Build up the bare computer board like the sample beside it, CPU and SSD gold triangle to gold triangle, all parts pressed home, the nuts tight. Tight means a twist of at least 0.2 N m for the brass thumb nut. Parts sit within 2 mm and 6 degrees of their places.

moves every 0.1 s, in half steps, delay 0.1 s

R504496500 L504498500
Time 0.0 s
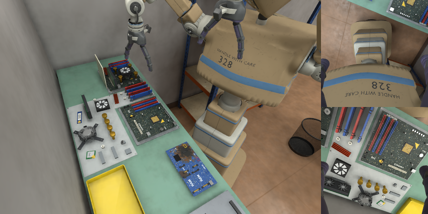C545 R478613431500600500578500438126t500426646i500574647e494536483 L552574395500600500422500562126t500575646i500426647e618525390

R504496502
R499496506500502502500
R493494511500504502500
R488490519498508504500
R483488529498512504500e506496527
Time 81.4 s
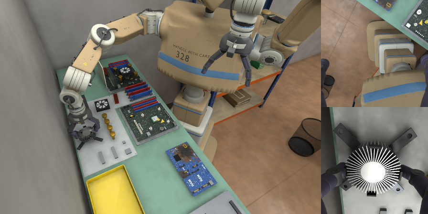C545 R422673376500600500587500549068t500455646i500540646e444585425 L558591378500600500410500544126t500575646i500426647e616522389

R507464504
R526444510
R550436520
R577448530
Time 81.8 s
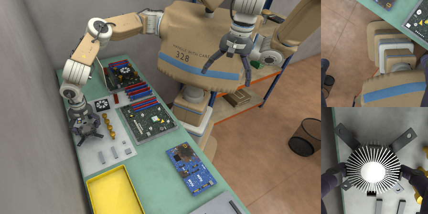C545 R425665377499600500587501549068t500455646i500540646e442580427 L558591378500600500410500544126t500575646i500426647e616522389

R598466536t500548483i500436464e478464531
R609482540e487470523
R613492541e497482510
R615498542e507486498
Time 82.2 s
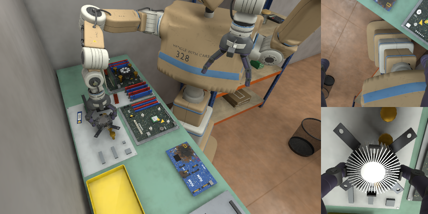C545 R445659384499600499587502549068t500455646i500540646e437571434 L558591378500600500410500544126t500575646i500426647e616522389

R615498542e519484487
R615498542e525488479
R615498542e530498472
R613498539e538500466
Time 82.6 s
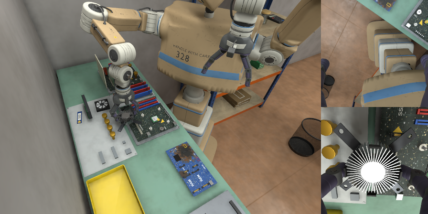C545 R469659392499600499587502549068t500455646i500540646e439568433 L558591378500600500410500544126t500575646i500426647e616522389

R613500539501502498500e545500462
R611500541
R598504536
R570512526
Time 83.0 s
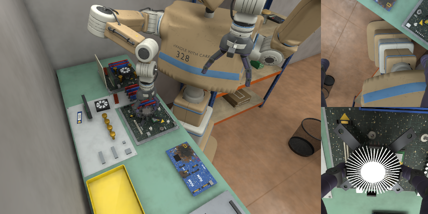C545 R492660400499600499588502548068t500456646i500540646e448567425 L558591378500600500410500544126t500575646i500426647e615522389

R536518513
R515512507
hold
hold
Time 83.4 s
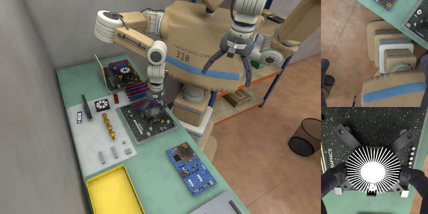C545 R499663403499600500588501548068t500455646i500540646e455570420 L558591378500600500410500544126t500575646i500426647e615522389

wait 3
R499498502
R498498499
hold
hold
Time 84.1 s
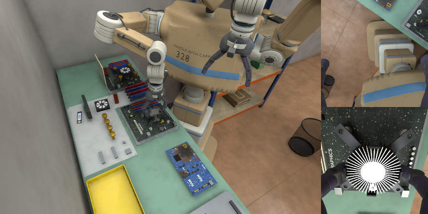C545 R499663403499600500588501548068t500455646i500540646e455570420 L558591378500600500410500544126t500575646i500426647e616522389

hold
R503496503500498500500
R505498504500496500500
R503506503
R501516503
R501520503
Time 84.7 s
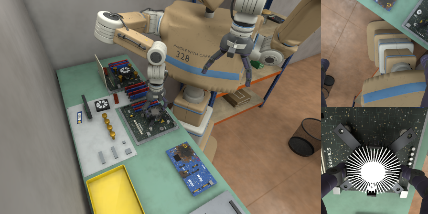C545 R499664403499600500587501550068t500455646i500540646e455571420 L558591378500600500410500544126t500575646i500426647e616522389

R501518503
hold
hold
R501498504
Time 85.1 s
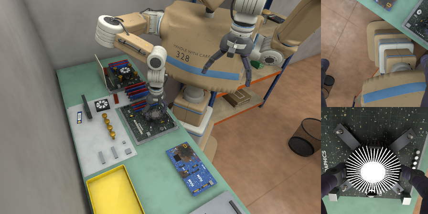C545 R499668403500600500587501550068t500456646i500540646e455574419 L558591378500600500410500544126t500575646i500426647e615522389

hold
hold
hold
hold
R499498502t500531494i500456486
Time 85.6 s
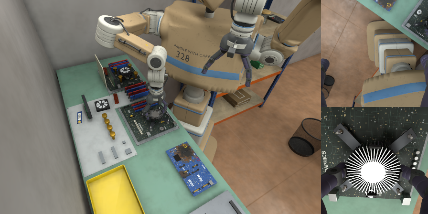C545 R499668403499600500587501550068t500455646i500540646e455574419 L558591378500600500410500544126t500575646i500426647e615522389

Rt500505500i500492500
Rt500498500i500501500
Rt500496500i500503500
Rt500493500i500508500
Rt500493500i500509500
R501496503t500497500i500507500
